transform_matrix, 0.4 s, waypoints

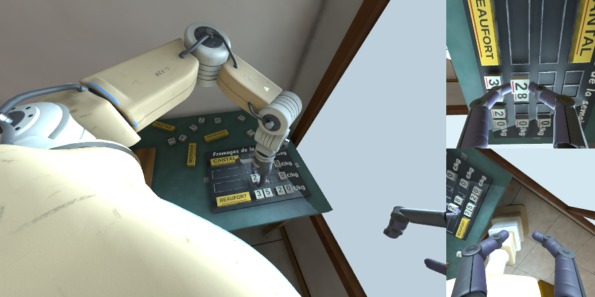R 293 -182 1134, 0 0 -100, -18 -98 0, 40, tips 0 -29 146, 0 28 147. L 353 119 914, 0 0 -100, 63 77 0, 25, tips 0 20 145, 0 -21 146. Base. Head 40 52. Camera 76 47 1429, 47 39 -79, 64 -77 0
right matrix: 0.984 -0.178 0.004 0.293 -0.178 -0.984 0.000 -0.182 0.004 -0.001 -1.000 1.134; gripper: 0.040; thumb: 0.000 -0.029 0.146; index: 0.000 0.028 0.147
left matrix: -0.773 0.634 -0.003 0.353 0.634 0.773 -0.001 0.119 0.002 -0.002 -1.000 0.914; gripper: 0.025; thumb: 0.000 0.020 0.145; index: 0.000 -0.021 0.146
base: 0.000 0.000 0.000
head: 0.697 0.912

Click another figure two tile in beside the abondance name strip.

right matrix: 0.984 -0.178 0.004 0.293 -0.178 -0.984 0.001 -0.182 0.003 -0.001 -1.000 1.134
left matrix: -0.769 0.639 -0.001 0.354 0.639 0.769 -0.007 0.117 -0.004 -0.006 -1.000 0.912; gripper: 0.010; thumb: 0.000 -0.011 0.129; index: 0.000 0.024 0.118
